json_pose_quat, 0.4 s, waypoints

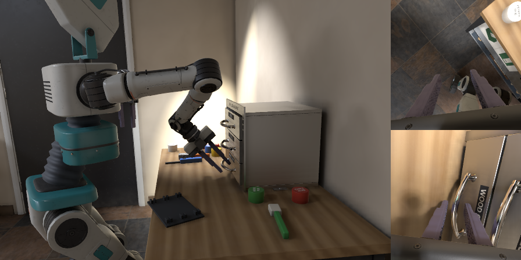R 497 -255 48, 58 -33 -74, 64 -38 67, 34. L 331 330 159, 0 0 -100, 50 -87 0, 62. Base. Camera -200 -1098 417, 55 81 -20, 82 -56 -4
{"right": {"position": [0.497, -0.255, 0.048], "rotation": [0.309, 0.810, 0.465, 0.180], "gripper": 0.034}, "left": {"position": [0.331, 0.330, 0.159], "rotation": [0.002, 0.966, 0.257, -0.002], "gripper": 0.062}, "base": [0.000, 0.000, 0.000]}

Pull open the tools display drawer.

{"right": {"position": [0.453, -0.229, 0.130]}, "left": {"rotation": [0.002, 0.966, 0.257, -0.003]}}
